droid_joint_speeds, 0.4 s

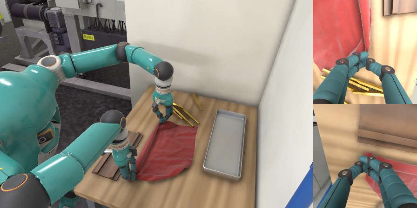R joints 125 66 -88 117 -87 81 170, 482 -142 902, 16 -6 -98, 5 100 -5, 0, tips 0 7 141, 12 -4 145, -12 -5 144. L joints 113 56 -69 84 -84 96 -151, 573 147 922, 0 -1 -100, -91 42 0, 0, tips 0 -1 144, 12 0 146, -12 -2 146. Torso joints 384. Base. Camera 606 -624 1583, -6 80 -60, 100 8 1

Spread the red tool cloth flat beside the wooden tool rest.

[0.00, 0.00, 0.00, 0.00, 0.00, 0.00, 0.00, 1.00, 0.000, 0.000, 0.000, 0.000, 0.000, 0.000, 0.000, 0.000, 0.000, 0.03, -0.06, -0.01, -0.06, 0.00, 0.01, 0.29, 1.00, 0.000, 0.000, 0.000, 0.000, 0.000, 0.000, 0.000, 0.000, 0.000, 0.000, 0.000, 0.000, 0.000]
